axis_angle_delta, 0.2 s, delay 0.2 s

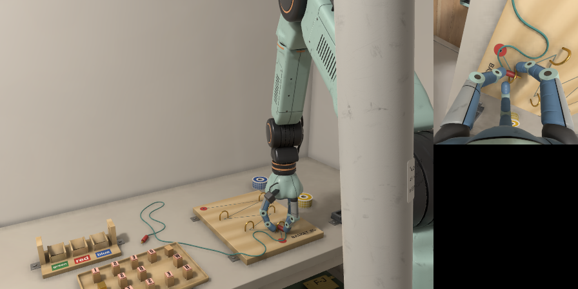R 337 -236 37, -6 1 -100, 96 -26 -6, 27, tips 0 -8 146, 25 15 147, -25 14 147. Base. Camera -174 483 548, 69 -65 -31, -69 -72 -2

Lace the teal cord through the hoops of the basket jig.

position: 1.8 -0.5 0.0; thumb: 0.0 0.0 0.0; index: 0.0 0.0 0.0; middle: 0.0 0.1 0.0
